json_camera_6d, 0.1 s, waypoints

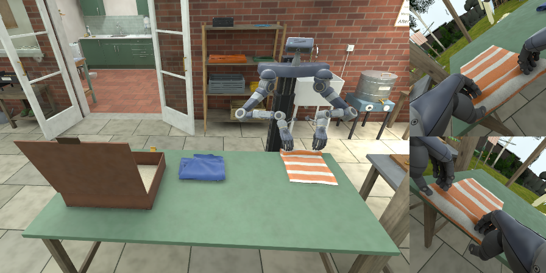R 607 79 1610, 17 88 45, 10 44 -89, 34, tips 15 23 125, 21 71 125, 4 71 125, -13 72 122, -28 74 110. L 767 73 1564, -15 89 42, 21 -39 90, 27, tips 15 -26 124, 21 -68 125, 4 -68 125, -13 -67 122, -28 -69 109. Base. Camera 1744, -2 -85 -52
{"right": {"position": [0.607, 0.079, 1.610], "rotation": [0.981, -0.193, 0.010, 0.095, 0.438, -0.894], "gripper": 0.034, "thumb": [0.015, 0.023, 0.125], "index": [0.021, 0.071, 0.125], "middle": [0.004, 0.071, 0.125], "ring": [-0.013, 0.072, 0.122], "little": [-0.028, 0.074, 0.110]}, "left": {"position": [0.767, 0.073, 1.564], "rotation": [-0.966, -0.223, 0.134, 0.214, -0.387, 0.897], "gripper": 0.027, "thumb": [0.015, -0.026, 0.124], "index": [0.021, -0.068, 0.125], "middle": [0.004, -0.068, 0.125], "ring": [-0.013, -0.067, 0.122], "little": [-0.028, -0.069, 0.109]}, "base": [0.000, 0.000, 0.000]}

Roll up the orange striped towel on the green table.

{"right": {"position": [0.607, 0.079, 1.610], "rotation": [0.981, -0.193, 0.009, 0.095, 0.442, -0.892], "gripper": 0.034, "thumb": [0.015, 0.023, 0.124], "index": [0.021, 0.070, 0.125], "middle": [0.004, 0.070, 0.125], "ring": [-0.013, 0.071, 0.122], "little": [-0.027, 0.074, 0.110]}, "left": {"position": [0.774, 0.067, 1.583], "rotation": [-0.966, -0.221, 0.134, 0.215, -0.398, 0.892], "gripper": 0.022, "thumb": [0.015, -0.028, 0.123], "index": [0.021, -0.067, 0.125], "middle": [0.004, -0.067, 0.125], "ring": [-0.013, -0.069, 0.122], "little": [-0.028, -0.071, 0.109]}, "base": [0.001, 0.001, 0.000]}
